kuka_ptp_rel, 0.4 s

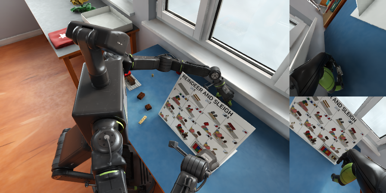R joints 82 82 -82 134 76 -56 21, 381 -243 145, 1 -1 -100, 82 57 0, 22, tips 15 21 124, 15 72 125, 6 43 74, -10 40 66, -21 39 60. L joints 67 22 -66 46 81 -49 -46, 682 161 11, 17 11 -98, -56 83 -1, 16, tips 17 -25 107, 17 -66 108, 7 -44 68, -10 -40 60, -21 -40 55. Torso joints 328. Base. Camera 152 -481 875, 4 66 -75, 100 -9 -2

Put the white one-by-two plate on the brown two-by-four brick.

R: GRIP(22.0)
L: PTP_REL {A1 1.45, A2 1.20, A3 0.20, A4 2.67, A5 -0.73, A6 -2.05, A7 2.34}
L: GRIP(0.7)
L: SET_thumb({thumb_x 0.1, thumb_y 3.0, thumb_z 0.1})
L: SET_index({index_x -0.2, index_y -2.8, index_z 1.0})
L: SET_middle({middle_x 0.0, middle_y -0.1, middle_z -2.9})
L: SET_ring({ring_x 0.0, ring_y -0.9, ring_z -1.9})
L: SET_little({little_x -0.1, little_y -0.8, little_z -2.2})
